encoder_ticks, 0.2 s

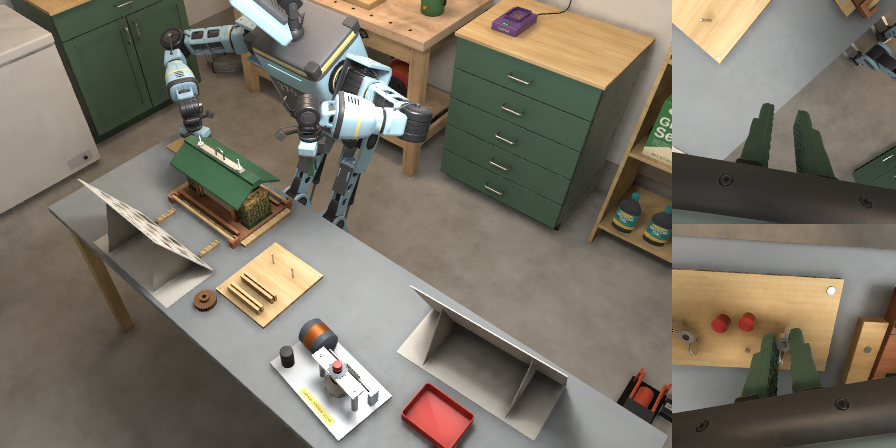R joints 104 60 -105 121 -108 72 -133, 396 -276 35, 0 0 -100, -30 96 0, 13. L joints 145 72 -101 116 -73 103 -12, 403 368 316, 0 0 -100, -84 -54 0, 20. Torso joints 432. Base. Camera 1303 1346 1440, -50 -49 -72, -68 73 -3
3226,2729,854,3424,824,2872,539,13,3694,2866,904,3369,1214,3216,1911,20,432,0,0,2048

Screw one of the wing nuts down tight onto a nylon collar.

3280,2740,878,3455,882,2922,534,7,3694,2866,905,3369,1214,3217,1911,20,432,0,0,2048
